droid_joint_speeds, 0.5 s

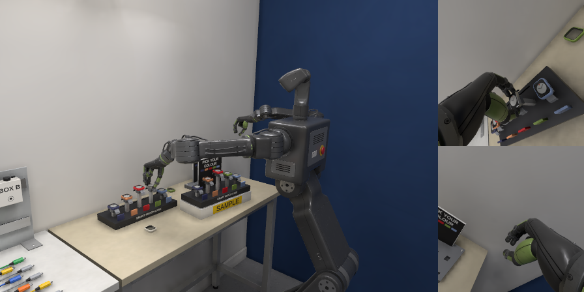R joints 96 74 -87 119 -131 57 -123, 538 -310 287, 38 0 -93, 93 0 38, 16, tips 15 31 125, 24 62 125, 6 62 125, -10 40 66, -22 39 59. L joints 88 56 -100 96 45 -61 48, 581 343 123, 5 32 -95, -100 3 -4, 34, tips 15 -22 124, 24 -72 126, 6 -70 125, -10 -43 56, -22 -42 51. Torso joints 472. Base. Camera -523 1310 657, 58 -78 -23, -80 -60 3

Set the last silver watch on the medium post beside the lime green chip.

[0.00, 0.00, 0.00, 0.00, 0.00, 0.00, 0.00, 0.83, 0.000, 0.000, 0.000, 0.000, 0.000, 0.000, 0.000, 0.000, 0.000, 0.000, 0.000, 0.000, 0.000, 0.000, 0.000, -0.02, 0.00, -0.01, 0.00, -0.04, 0.00, 0.02, 0.80, 0.001, 0.002, 0.001, 0.000, 0.002, -0.001, 0.000, 0.000, 0.000, 0.000, 0.000, 0.000, 0.000, 0.000, 0.000, 0.000, 0.000, 0.000, 0.000]
